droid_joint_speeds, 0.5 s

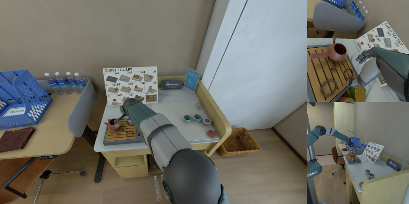R joints -89 42 74 27 -3, 57 703 122, 4 0 -100, -3 100 0, 68, tips 15 6 124, 24 88 126, 6 89 125. Torso joints 630. Base. Head 60 45. Camera -19 244 695, 35 62 -70, 87 -50 0

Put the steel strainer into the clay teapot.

[0.33, -0.22, 0.44, -0.22, 0.02, 0.32, 0.000, -0.006, 0.000, 0.000, -0.004, 0.000, 0.000, -0.007, 0.000, 0.000, 0.000, 0.000, 0.000, 0.00, 0.00]
